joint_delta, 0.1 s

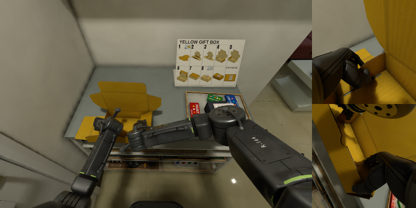R joints 62 5 -109 90 18 -77 82, 449 70 819, 11 -22 -97, 94 34 3, 71, tips 15 5 104, 17 87 104, 3 91 105, -11 91 102, -26 94 82. L joints 7 8 -14 88 -36 -74 108, 531 277 796, 46 1 -89, -15 -98 -9, 0, tips 18 -30 90, 16 -42 91, 6 -38 53, -9 -36 47, -18 -35 42. Torso joints 790. Base. Camera 127 0 1455, 63 0 -78, 0 -100 0

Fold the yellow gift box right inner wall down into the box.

R491488510458538526472498t501502500m501499501r500499500l500500500 L502500500485499509506501t502483489i503514489m500500500r500501500l501501501 B500500500
